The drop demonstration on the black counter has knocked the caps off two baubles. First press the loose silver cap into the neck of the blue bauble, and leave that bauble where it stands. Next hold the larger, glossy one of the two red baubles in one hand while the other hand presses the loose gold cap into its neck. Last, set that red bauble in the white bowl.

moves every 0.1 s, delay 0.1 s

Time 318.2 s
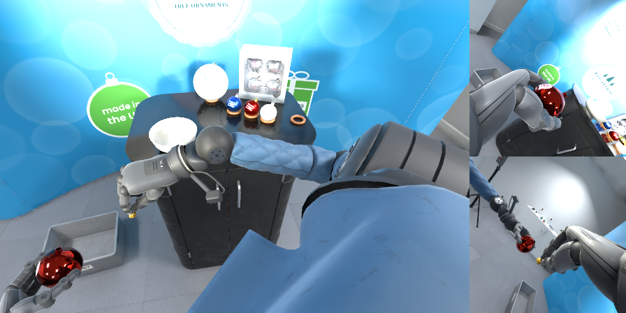C543 R449602321450587498419452466000t517541624i524551624m506545563r486543556e565596337 L412628300552506585585484449071t517493623i528407625m506405624r484411621e426614172 E446544

R485472500502486510500 L518486511505499491500i499525500m498514500
R476485495502486510500 L518486511504499493500i499526499m498514499
R471496490502487509500 L519486511503499495500i499526499m498514499
R472502488502489507500 L519486511503499495500i499526499m498514499
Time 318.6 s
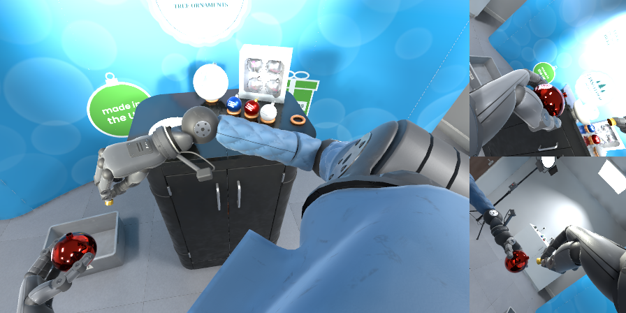C543 R440593320439579489436443449000t517541624i524551624m506545563r486543556e557592342 L419622305551494586583477449071t517493623i528407625m506405625r484411621e436619177 E446544

R479504489502493506500 L518486510503499495500i499525499m498514499
R489505493501497503500 L514489508502499496500i499525499m498514499
R496505496 L511492505502500497500i499525499m498514499
R499504498 Li499525499m498513499
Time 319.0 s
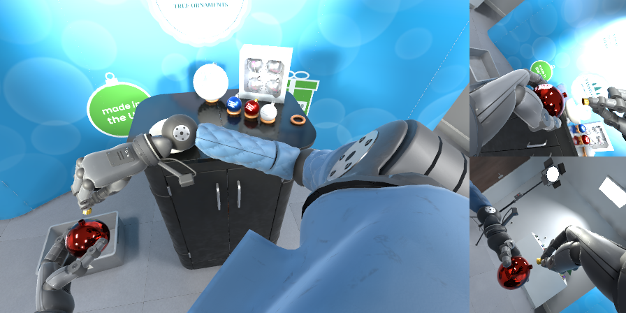C543 R432595317435575484444440443000t517541624i524551624m506545563r486543556e546597340 L426617310549488586582473449071t517493623i528407625m506405624r484411621e449622183 E446544

R499504498 Li499525499m498513499
L500498499i499525499m498513499
R500500498 Li499525499m498514499
Li499525500m498514500
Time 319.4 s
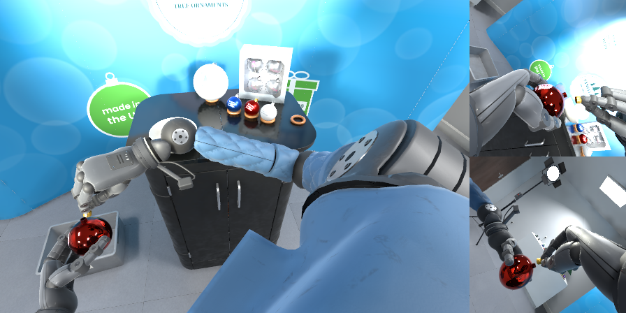C543 R431597317435575485444440443000t517541624i524551624m506545563r486543556e546598340 L427616310549486586581473449071t517493623i528407625m506405624r484411621e450622184 E446544

Li499525500m498514500
Li499525499m498513499
Li499526499m498514499
R501498498 L500499498i499526499m498514499
R501498497t503510496i499492496 L499499497i499525499m498514499
Li499525499m498514499
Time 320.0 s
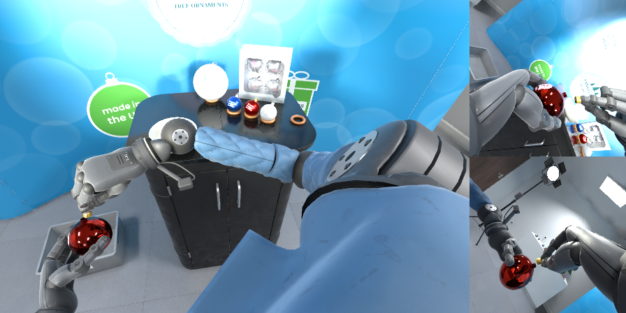C543 R431597316435575485444440443000t517541624i524551624m506545563r486543556e546598339 L427617310549486586581473449071t517493623i528407625m506405624r484411621e450622184 E446544

Li499525499m498514499
L501498499i499525499m498513499
Li499525499m498513499
R499501499501500502500 Li499525499m498513499
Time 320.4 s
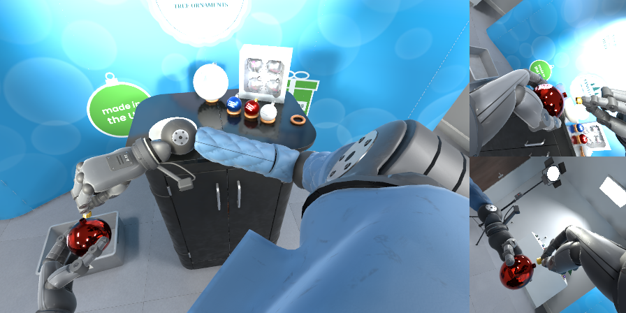C543 R431597316435575485444440443000t516543623i524552624m506545563r486543556e546598339 L427616310549487586581473449071t517493623i528407625m506405624r484411621e449622184 E446544

R497505499502502504500 Li499525500m498514500
R496506498502503505500 Li499525500m498514500
R497505498502502504500 Li499525499m498514499
R498504499501501503500 Li499526499m498514499
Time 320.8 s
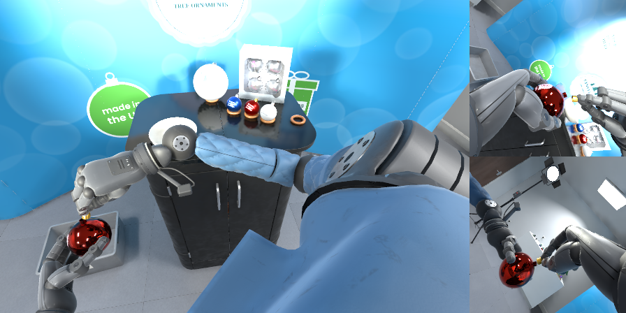C543 R430599316431572487446438443000t516543623i524552624m506545563r486543556e547600337 L427616310549486586581473449071t517493623i528407625m506405625r484411621e450622184 E446544

R497503499 Li499525499m498514499
R497502498 Li499525499m498514499
R497501498 Li499525499m498514499
R498500499 Li499525499m498514499
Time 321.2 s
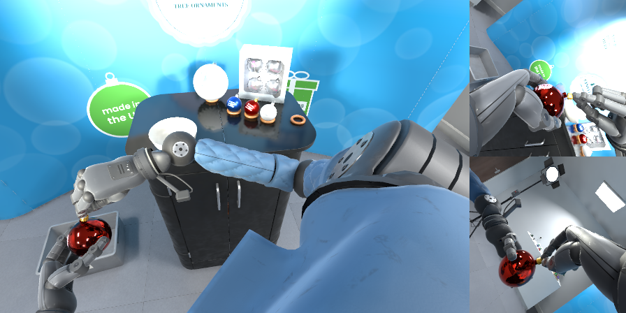C543 R428601316429570489447437443000t516543623i524552624m506545563r486543556e546602336 L427616310549486586581473449071t517493623i528407625m506405624r484411621e450622184 E446544

R499499499 Li499525499m498513499
Li499525499m498513499
Li499525500m498513500
Li499525500m498514500
R500499499 Li499525500m498514500
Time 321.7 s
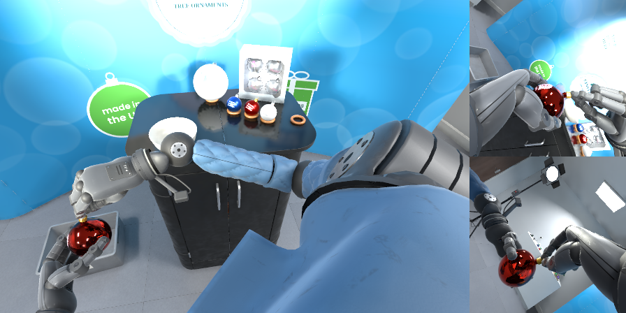C543 R427601316430570489447437443000t516543623i524552624m506545563r486543556e546602336 L427616310549486586581473449071t517493623i528407625m506405624r484411621e450622184 E446544

R499500499 Li499526499m498514499
R498499499499498496500 Li499525499m498514499
R497498500498496489500 Li499525499m498514499
R496498501497496485500 Li499525499m498514499
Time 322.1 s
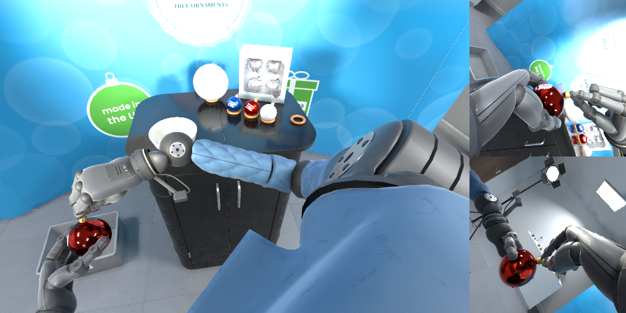C543 R427601316431572487446438443000t516543623i524552624m506545563r486543556e544602336 L427616310549486586581473449071t517493623i528407625m506405625r484411621e450622184 E446544

R496498500497496484500 Li499525499m498514499
R496498500497495485500 Li499525499m498514499
R497499499497496487500 Li499525499m498513499
R498499499498497490500 Li499525499m498513499
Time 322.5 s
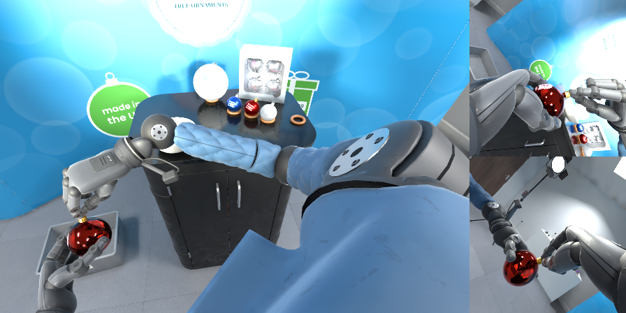C543 R426602317451585479437449441000t516543623i524552624m506545563r486543556e535596342 L427617310549487586581473449071t517493623i528407625m506405624r484411621e450622184 E446544

R499500499499498493500 Li499525499m498513499
R499500498500499496500 Li499525500m498514500
Li499525500m498514500
Li499525500m498514500
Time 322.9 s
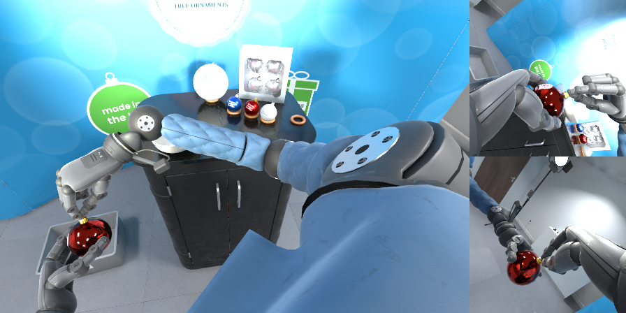C543 R425602316462589476433455440000t516543623i524552624m506545563r486543556e530593344 L427616310549487586581473449071t517493623i528407625m506405624r484411621e450622184 E446544

R501499499 Li499525499m498514499
Li499525499m498514499
Li499525499m498514499
Lt504460491i499527499m498515499
L500498499t504458490i499528498m498515499
L500497499t504457490i499529499m498516499
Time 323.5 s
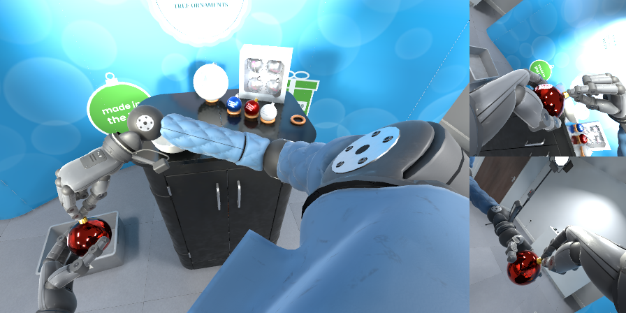C543 R425602316462589476433455440000t516543623i524552624m506545563r486543556e530593344 L427616310549487586581473449071t517493623i528407625m506405624r484411621e450622184 E446544

L500496500i499529499m498516499
L501496500i499529499m498516499
Lt506457490i499529498m498516499
L501497499i499529498m498516499
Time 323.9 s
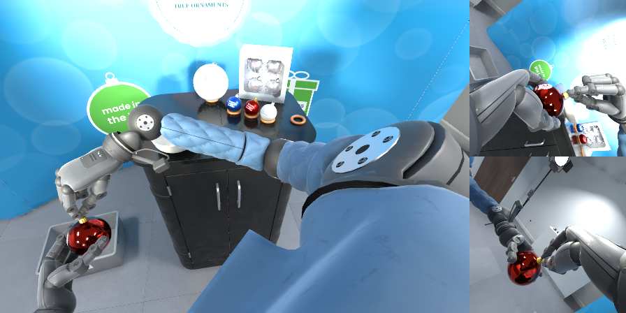C543 R425602317462589476433455440000t516543623i524552624m506545563r486543556e530593344 L427616310549487586581472449071t515493623i528407625m506405624r484411621e450622184 E446544

Rt505508497 Li499529498m498516499
Li499529499m498516499
Li499528499m498516499
R501502498 Lt507457490i499528499m498516499
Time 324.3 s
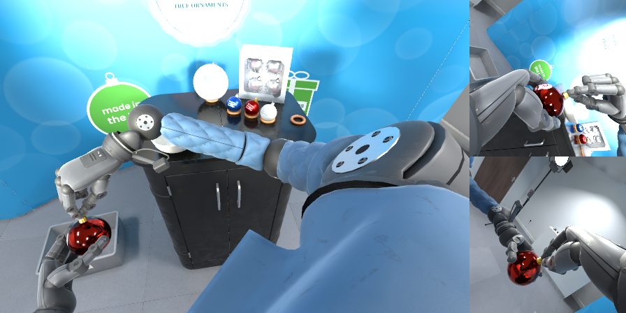C543 R425602317462589476433455440000t516543623i524552624m506545563r486543556e530593344 L427616310549487586581472449071t516493623i528407625m506405624r484411621e450622184 E446544

R501504497 Li499529498m498516499
R501505497 Li499529498m498516499
R501505497 Li498529498m498516499
R501505497 Li499529499m498516499
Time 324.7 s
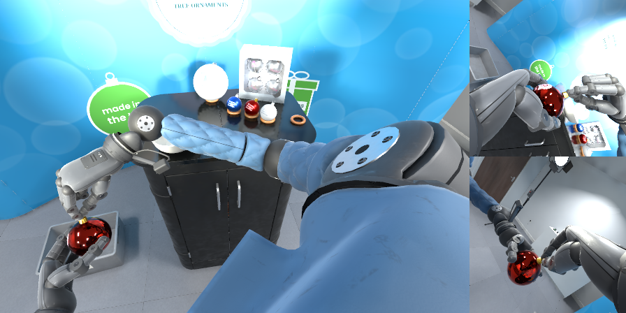C543 R425602316461589476434455440000t516543622i524552624m506545563r486543556e530594344 L427616310549487586581472449071t516493623i528407625m506405624r484411621e450622184 E446544

Li498528499m498516499
Li498528499m498516499
Lt508457490i498529498m498516499
Li498529498m498517499
R500506496 Li498529498m498517499
R500508496 Li498529499m498516499
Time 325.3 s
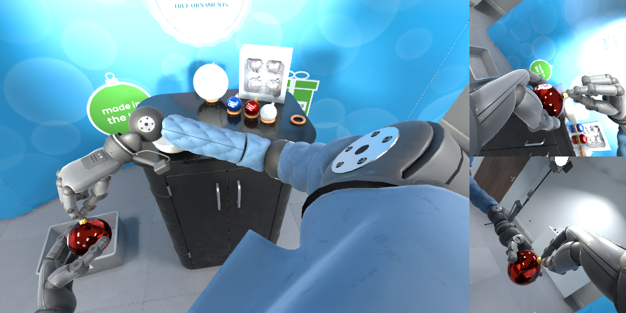C543 R425603316461589476434455440000t516544622i524552624m506545563r486543556e530594343 L427616310549487586581472449071t515493623i528407625m506405624r484411621e450622184 E446544

R501510496500499499500 Li498529499m498516499
R501510495 Lt509457490i498529499m498517499
R501509495t504506499i499490496 Li498529498m498517499
Li498529498m498517499
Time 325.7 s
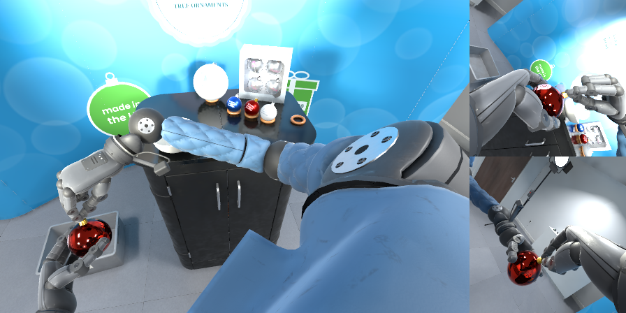C543 R425603316461589476434454440000t516544622i524553624m506545563r486543556e530594343 L427617310549487586581472449071t515492623i528407625m506404624r484411621e450622184 E446544

Li498529498m498517499
Li498529499m498517499
Lt510455488i498530498m498518499
L501491501t510453488i498531498m498518499
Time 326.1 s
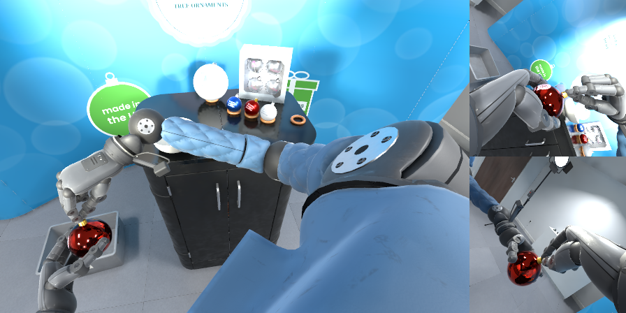C543 R425604316461589475434454440000t516545623i524553624m506545563r486543556e530594343 L427617310549487586581472449071t515493623i528407625m506404624r484411621e450622184 E446544

L500490502t510453487i498532498m498519499
Rt502507497i499490496 L500489502t505452487i498529498m500517499
L500489502r500507500
L499496500t505451483i498527495m500522497r501510500
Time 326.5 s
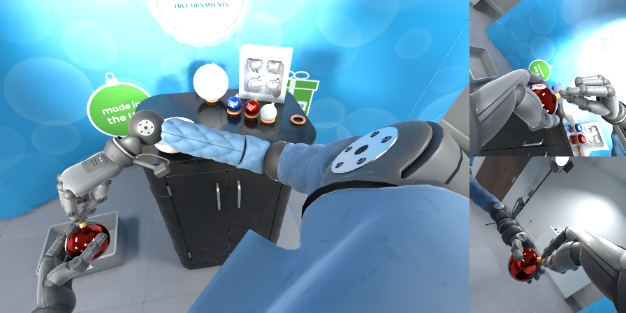C543 R425606315462589475434455440000t516543623i524553625m506545563r486543556e530594343 L427613311549485586581473449044t518476622i526422625m506411625r483408621e451622185 E446544

Lt501467486i499517496m500523496r501517500
R501498499 Lt501482492i499515495r500507500
Lt500498502i499510497m500509499r500505500
Rt503506498 Lt498524512i500496502m500495503
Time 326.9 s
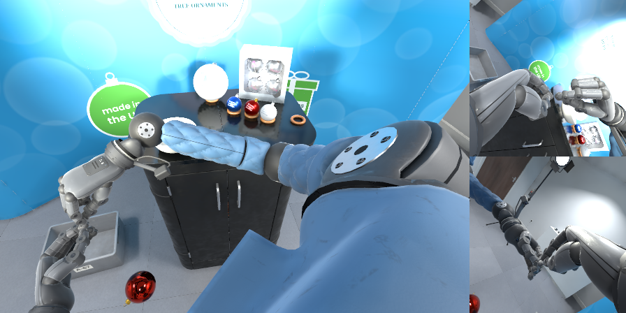C543 R425606315462589476434455440000t515545622i524550623m506545563r486543556e530595343 L427613311549486586581473449000t519445612i525438622m506436621r485421621e451622185 E446544

Lt498520511i500498503m500498504r500505500
Lt498516509i500498502m500500503r500505500
Lt499503503i500502501r500505500
Rt504504499i500496498m500501499r500500499 Lt500497501i500505500m500505500r500505500
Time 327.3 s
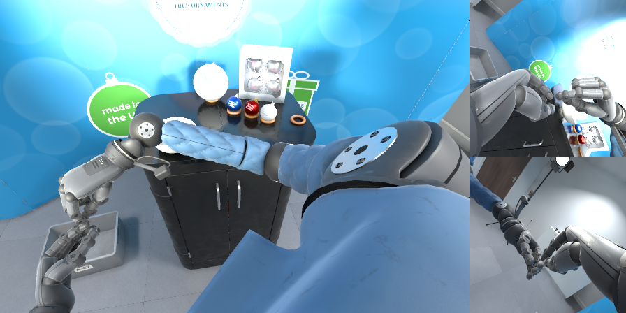C543 R425606315462589476434455440000t514545622i524550623m506545563r486543556e530595342 L427614311549486586581473449012t517464623i525436625m506434625r485426621e452622185 E446544

Rt503499500i500501500m500500501r500499500 Lt500495500i500505500m500505500r500505500
Rm500499503r500499502 Lt500495500i499506500m500505500r500505500
Rm500499504r500499504 Li499506500m500505500r500505500
Li499506500m500505500r500505500
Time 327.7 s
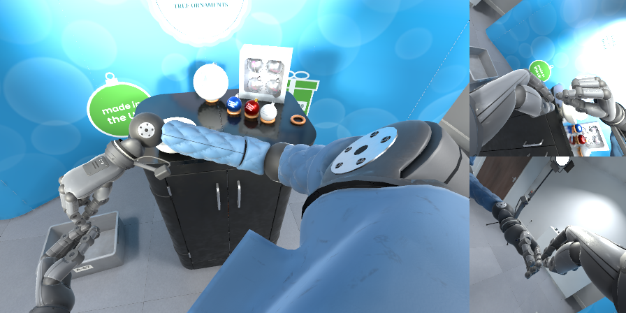C543 R425606315462589476434455440000t514544622i524552624m506544565r487542557e530595342 L427614311549486586581473449002t517459624i524442625m506440625r486432621e452622185 E446544

Rt502500500m500500502 Li499506500m500505500r500505500
Rm500500502r500499501 Lm500506500r500505500
Rr500499501 Lt500494498i500505498m500502499r501506500
Lt502485494i499510496m500504498r501510500
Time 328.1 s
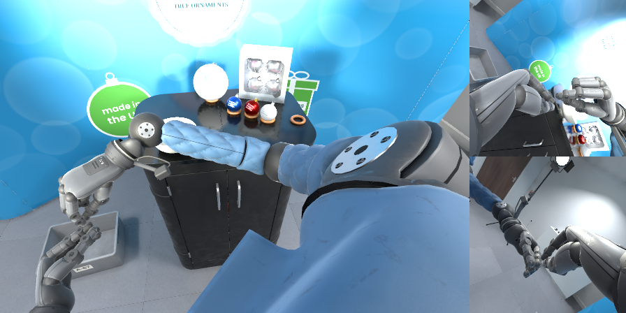C543 R425606315462589476434455440000t514543622i524552624m506544568r487541560e530595342 L427614311549486586581473449000t517459624i524447626m506446625r486438621e452622185 E446544

Lt501491497i500505498m500501499r501509500
Rt502500500i500500501 Lt501495498i500504498
Lt501497499i500504498m500499500
Lt501497499i500504499m500499500r500501500
